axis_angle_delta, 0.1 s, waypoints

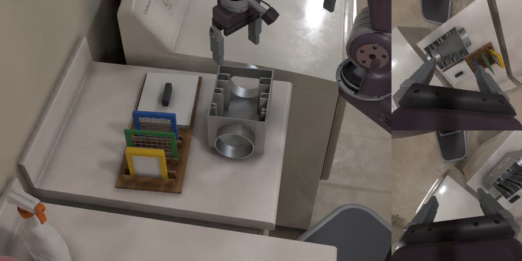R 286 17 324, 0 0 -100, 0 100 0, 94. L 311 339 330, 0 0 -100, 0 100 0, 94. Base. Camera -406 953 1174, 53 -36 -77, -61 -79 -5

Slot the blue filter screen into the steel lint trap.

right position: 0.0 -0.2 0.0; rotation: 0.91 -0.39 -0.13 0.1
left position: 0.0 -0.2 0.0; rotation: 0.91 -0.42 -0.01 0.1
base: 0.0 0.1 -0.1
